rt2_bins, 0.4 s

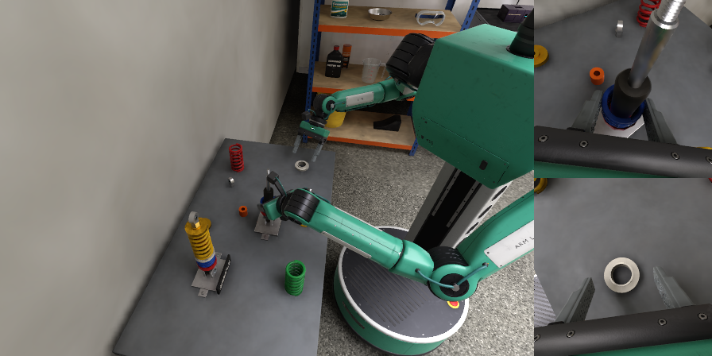R 275 -448 815, 56 21 -80, 36 -93 1, 78. L 551 -269 867, 1 -75 -66, -100 -1 0, 52. Base. Camera 872 259 1584, -37 -61 -70, -85 53 -2

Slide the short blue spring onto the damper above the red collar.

0 140 135 105 128 128 128 75 128 128 128 128 128 128 158 128 128 128
